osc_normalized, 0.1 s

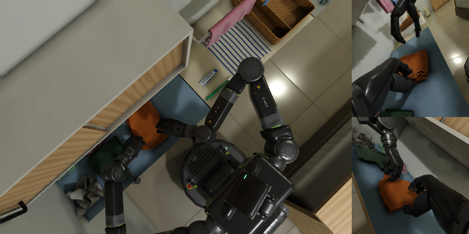R 438 42 99, 31 21 -93, 78 50 38, 50, tips 15 14 125, 21 79 125, 4 79 125, -13 80 122, -28 81 110. L 481 178 34, 5 -21 -98, -22 95 -22, 0, tips 17 -46 121, 22 -60 126, 4 -59 125, -13 -55 122, -27 -56 110. Base. Camera 361 56 1179, 8 -9 -99, -71 -70 0

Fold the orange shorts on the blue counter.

[0.000, 0.000, 0.000, 0.000, 0.000, 0.000, -0.04, 0.000, 0.000, 0.000, 0.000, 0.000, 0.000, 0.000, 0.000, 0.000, 0.000, 0.000, 0.000, 0.000, 0.000, 0.000, 0.007, 0.003, 0.032, -0.005, -0.004, 0.029, 1.00, 0.000, 0.000, 0.000, -0.003, 0.007, -0.002, 0.002, 0.008, 0.001, 0.000, 0.000, 0.000, 0.000, 0.000, 0.000, 0.000, 0.000, 0.000]
